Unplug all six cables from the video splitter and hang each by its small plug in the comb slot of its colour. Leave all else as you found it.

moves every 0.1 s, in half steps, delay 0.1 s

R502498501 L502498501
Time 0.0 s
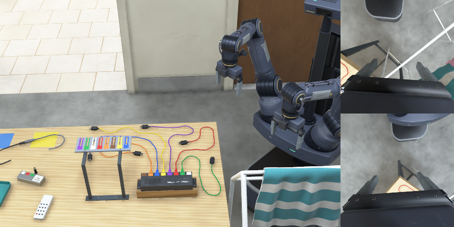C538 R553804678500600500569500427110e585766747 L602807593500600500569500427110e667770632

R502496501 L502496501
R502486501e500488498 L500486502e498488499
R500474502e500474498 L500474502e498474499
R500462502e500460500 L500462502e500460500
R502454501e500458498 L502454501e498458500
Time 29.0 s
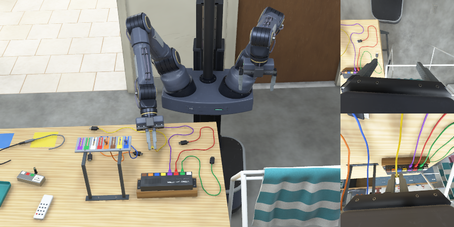C538 R469810588510562422599500512010e455731698 L573763620500600500600500492110e595726692

R460452522462500496500
R455452517462502496500
R452450513460504497500
R446452508460504497500
R442450505463506498500
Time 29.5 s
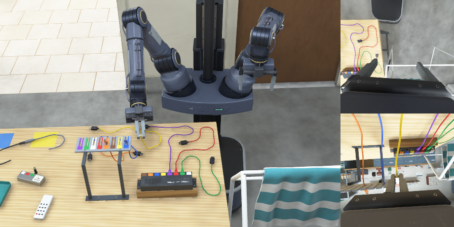C538 R456797593510529405599501510010e449729708 L573763620500600500600500492110e595726692

R439450504462508496500
R441450501462508496500
R445456492467508497500
R454462480473508498500
R473476461483504498500
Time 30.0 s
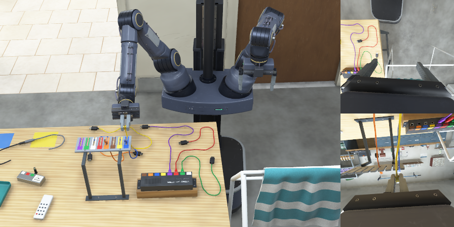C538 R442786591504499400600500504010e445731706 L573763620500600500600500492110e595726692

R490490449492502500500
R501496442
R504498446e509520457
R503502458
R501506471
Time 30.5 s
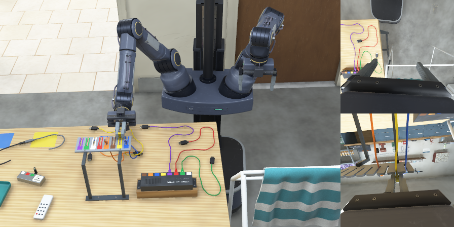C538 R441785577503496400600500503010e446737696 L573763620500600500600500492110e595726692

R501504487
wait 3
R500498502500500500510
R500498502500500500505
hold
hold
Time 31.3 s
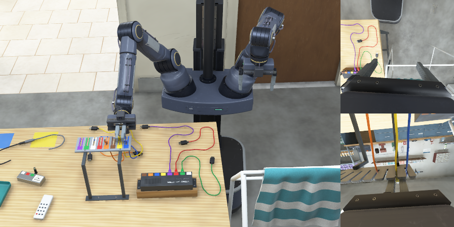C538 R440786575503496400600500503014e446738694 L573763620500600500600500492110e595726692

R502498508
R502496534504500499500
R503496565510500500500
R516502578521500501500
R532508568531498501500
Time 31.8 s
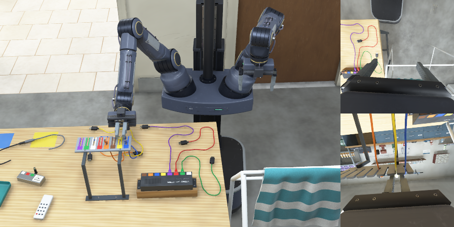C538 R441786584503501400600500503015e446732703 L573763620500600500600500492110e595726692

R551518542537496502500
R562524519540496503500
R569528505540496503500
R568526503539496501500
R568528501539496501500
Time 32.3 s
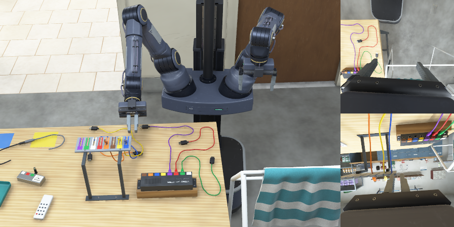C538 R455791591505533406600501505015e452727711 L573763620500600500600500492110e595726692

R563528498539498501500
R560530492540498503500
R557530489540500503500
R552532484539500501500
R549530480539502501500
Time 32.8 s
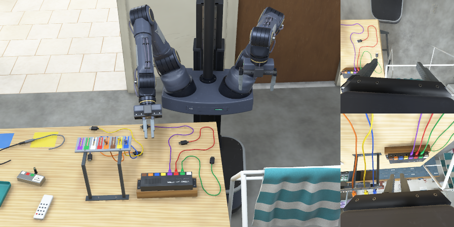C538 R470799589505564423600500507015e461727703 L573763620500600500600500492110e595726692

R543532474539502501500
R542532470539504501500
R540534468540504503500
R540534468538504504500
R536540467535504502500
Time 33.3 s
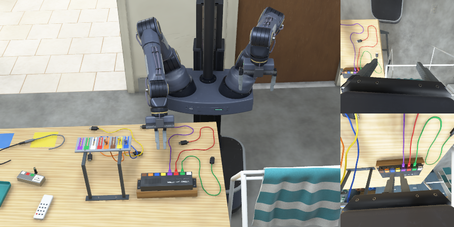C538 R481808581502587450600500504015e470737683 L573763620500600500600500492110e595726692

R529546467531504501500
R518554471521502501500
R509552477
R502532489502500500500
hold
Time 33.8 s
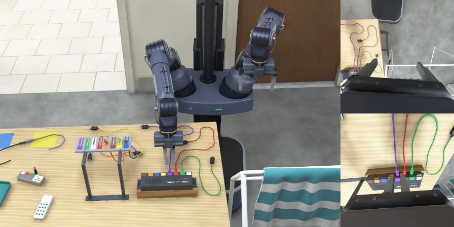C538 R487820574501594467600500502015e476750669 L573763620500600500600500492110e595726692

hold
hold
R499514496
R500528490
R499536488
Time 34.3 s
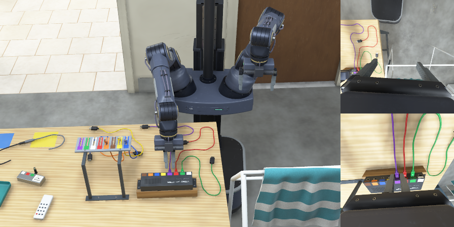C538 R487824572501595468600500502015e476752668 L573763620500600500600500492110e595726692

R500530490
R499518496
R500504500498500500500
hold
R501498504500500500485
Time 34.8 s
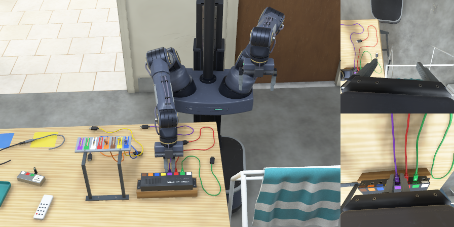C538 R487828571501594467600500502015e476754666 L573763620500600500600500492110e595726692

hold
hold
hold
hold
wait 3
R500498518
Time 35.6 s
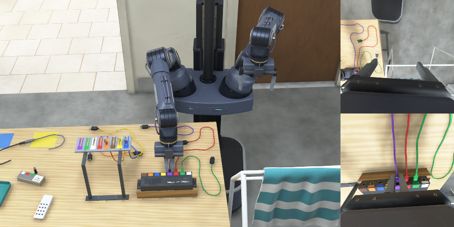C538 R487828571501595468600500502010e476754666 L573763620500600500600500492110e595726692

R498496535498500500500
R486486544490502500500
R469474536478502501500
R458464530469502501500
R452460534463504500500
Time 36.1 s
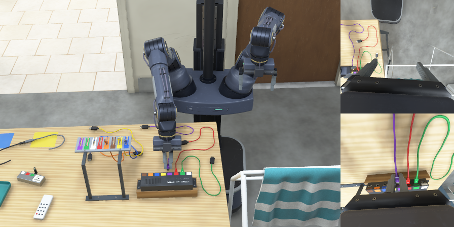C538 R483825578500590457600501501010e471741677 L573763620500600500600500492110e595726692

R451456536463504500500
R447456539461504501500
R447456535461502501500
R442456534461502501500
R435454531461502501500
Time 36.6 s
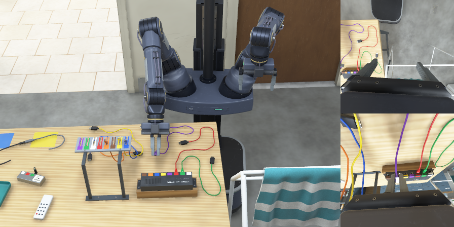C538 R470814587498571429600501498010e467729695 L573763620500600500600500492110e595726692

R433454528461502499500
R420452525461502499500
R412452518461500501500
R400454513461498501500e449506520
R397456507465498500500
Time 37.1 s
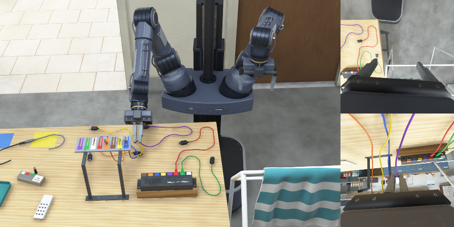C538 R450803592497543410600500497010e458727705 L573763620500600500600500492110e595726692

R394456504467496501500
R394456502467496501500
R391458501467496501500
R397458499469496499500
R395458500469498499500
